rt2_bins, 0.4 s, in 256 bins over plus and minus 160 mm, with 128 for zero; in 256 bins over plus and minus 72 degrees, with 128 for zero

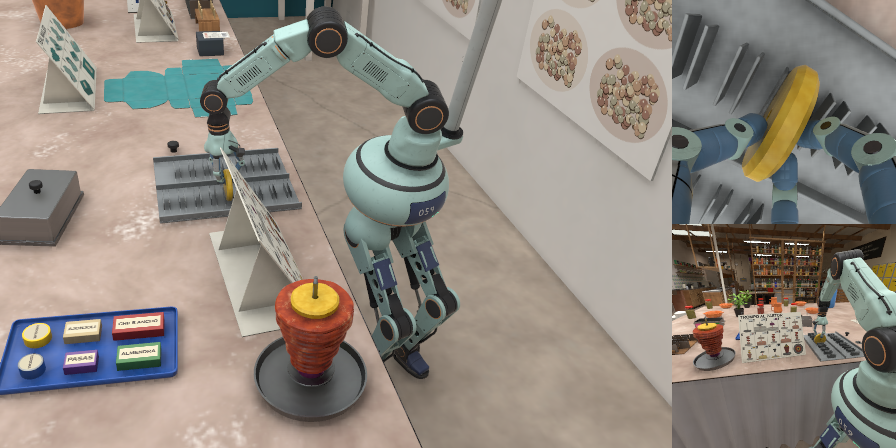R -299 -507 77, 2 7 -100, -34 -94 -7, 19, tips 0 -21 147, 12 8 146, -14 9 145. Base. Camera 1196 -1258 1060, -65 51 -56, 58 81 6

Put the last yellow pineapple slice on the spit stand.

0 129 129 163 128 128 128 254 128 129 128 125 126 127 129 127 127 128 128 128
